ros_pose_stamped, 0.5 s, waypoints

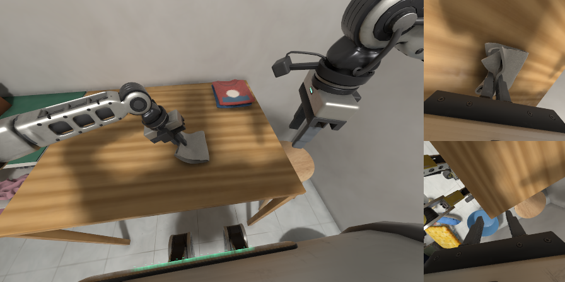R 299 -234 200, 0 0 -100, 93 -36 0, 49. L 427 52 50, 3 -36 -93, 8 -93 36, 8. Base. Head -8 52. Camera 114 -11 446, 61 -9 -79, -14 -99 0
right_pose: {position: {x: 0.2995, y: -0.2345, z: 0.2004}, orientation: {x: -0.824, y: -0.567, z: 0.001, w: 0.001}}
right_gripper: {position: 0.0489}
left_pose: {position: {x: 0.4268, y: 0.0522, z: 0.0503}, orientation: {x: 0.982, y: 0.043, z: 0.007, w: 0.184}}
left_gripper: {position: 0.0077}
base: {forward: 0.0000, left: 0.0000, turn_left: 0.000}
head: {pan: -0.140, tilt: 0.907}

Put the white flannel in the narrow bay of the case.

right_pose: {position: {x: 0.2994, y: -0.2344, z: 0.2003}, orientation: {x: -0.826, y: -0.563, z: 0.001, w: 0.002}}
left_pose: {position: {x: 0.4261, y: 0.0413, z: 0.0734}, orientation: {x: 0.987, y: 0.077, z: 0.010, w: 0.140}}
left_gripper: {position: 0.0047}
base: {forward: 0.0003, left: 0.0000, turn_left: 0.000}
head: {pan: -0.139, tilt: 0.907}
